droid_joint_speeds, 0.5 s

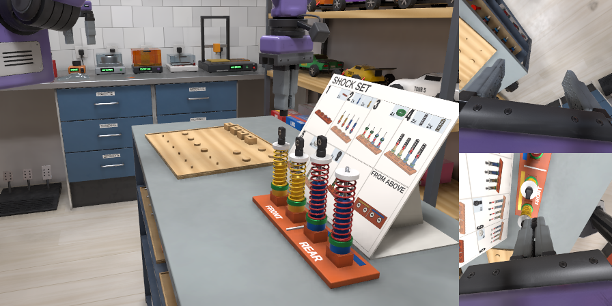R joints 169 33 -62 97 9 -57 -117, 247 -668 1068, 0 1 -100, -94 35 0, 8. L joints 155 13 23 102 -4 -72 49, 490 166 1153, 0 0 -100, 0 100 0, 94. Torso joints 837. Base. Camera -474 -966 1220, 82 48 -31, 50 -86 0

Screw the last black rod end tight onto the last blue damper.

[-0.27, 0.35, -0.43, -0.84, 0.72, -0.55, -0.68, 1.00, 0.00, 0.00, 0.00, 0.00, 0.00, 0.00, 0.00, 0.00, 0.000, 0.000, 0.000, 0.000]
